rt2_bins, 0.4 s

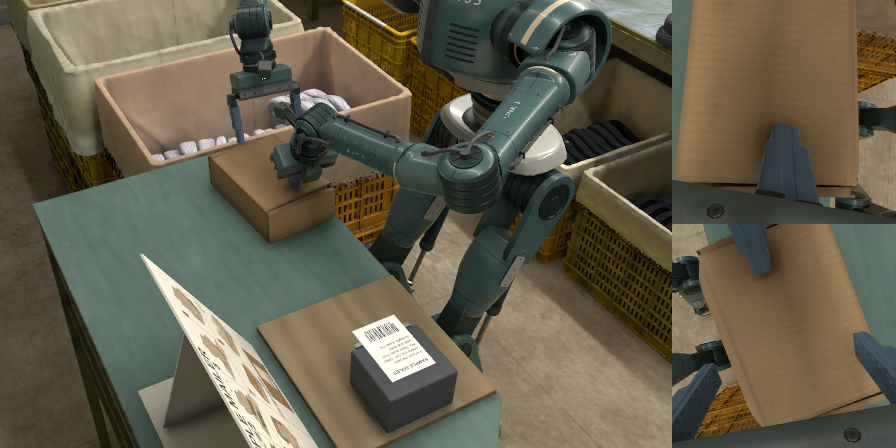R 413 -142 145, 3 33 -94, 100 -6 1, 110. L 412 -40 93, -4 -51 -86, -100 7 0, 0. Base. Camera 972 1055 966, -40 -67 -62, -87 50 2

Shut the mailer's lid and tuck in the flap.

0 128 128 128 128 128 128 0 127 128 120 128 129 128 255 128 128 128
